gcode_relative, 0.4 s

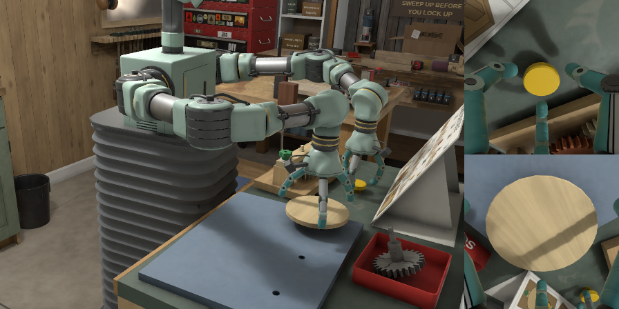R 541 -208 66, 0 0 -100, -32 95 0, 142, tips 0 -96 137, 83 48 138, -83 48 138. L 593 69 37, 0 0 -100, -19 -98 0, 69, tips 0 43 146, 37 -22 146, -37 -21 146. Base. Camera 732 -1208 565, -36 86 -35, 92 40 4

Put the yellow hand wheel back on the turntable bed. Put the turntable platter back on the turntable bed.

T1 G91 G1 X-0.3 Y-0.1 Z-3.1
T2 G91 G1 X0.0 Y0.0 Z-3.3 A0.0 B0.0 C0.0 S69.7
